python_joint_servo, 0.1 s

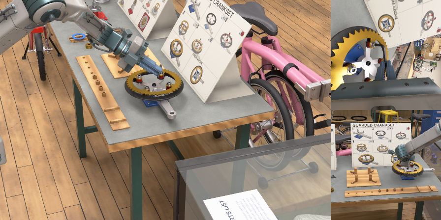R joints 32 48 51 108 63 -63 31, 700 -68 113, 67 -50 -55, 46 -31 83, 5. Torso joints 519. Base. Camera -39 -1473 985, 40 74 -54, 88 -47 1
arm.servo_j([0.562, 0.843, 0.890, 1.877, 1.093, -1.099, 0.542])
arm.gripper.move(0.005)
torso.move(0.519)
base.move(0.000, 0.000, 0.000)

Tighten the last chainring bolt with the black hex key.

arm.servo_j([0.567, 0.831, 0.898, 1.878, 1.103, -1.090, 0.534])
arm.gripper.move(0.000)
